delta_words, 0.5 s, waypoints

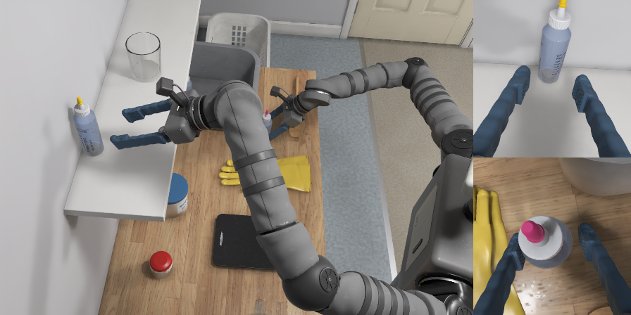R 151 1262 1050, -58 81 4, 7 0 100, 65. L -184 765 635, -87 47 16, 19 1 98, 55. Camera 1317, 4 80 60, 100 -5 0

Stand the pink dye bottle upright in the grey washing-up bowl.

R left 1 up 1 tipaway 0 close 30 L right 0
